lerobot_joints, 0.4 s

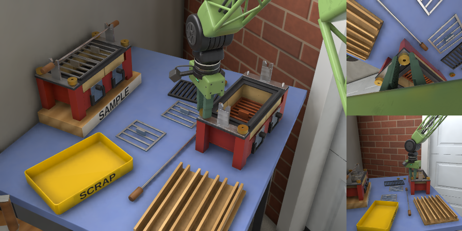R joints -1 38 99 0 43 90, 866 19 127, 0 0 -100, 100 3 0, 25. Torso joints 560. Base. Camera 65 416 797, 74 -29 -60, -35 -94 1
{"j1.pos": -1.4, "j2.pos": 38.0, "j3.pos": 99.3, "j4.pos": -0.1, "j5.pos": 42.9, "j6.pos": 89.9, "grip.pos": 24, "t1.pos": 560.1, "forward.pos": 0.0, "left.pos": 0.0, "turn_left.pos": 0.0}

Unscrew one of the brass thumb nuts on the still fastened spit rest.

{"j1.pos": -1.4, "j2.pos": 38.0, "j3.pos": 99.4, "j4.pos": -0.2, "j5.pos": 42.7, "j6.pos": 52.3, "grip.pos": 0, "t1.pos": 560.1, "forward.pos": -0.1, "left.pos": 0.0, "turn_left.pos": 0.0}
